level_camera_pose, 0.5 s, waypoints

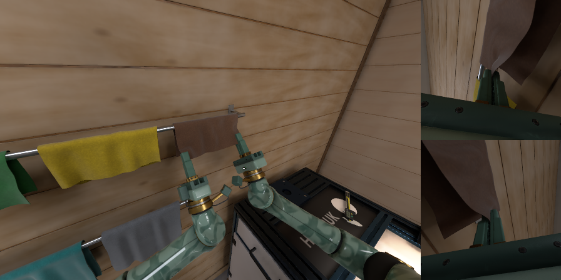R 97 209 452, -34 -73 60, 37 -69 -63, 2. L -75 226 353, -33 -73 59, -37 68 63, 2. Base. Head -11 26. Camera 1568, 0 44 90, 100 0 0
R524552363466427560537431437002 L481557338467427559463568563002 B500500500 E500500

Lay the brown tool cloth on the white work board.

R527540358461439569529420447001 L483543334462439570470579553000
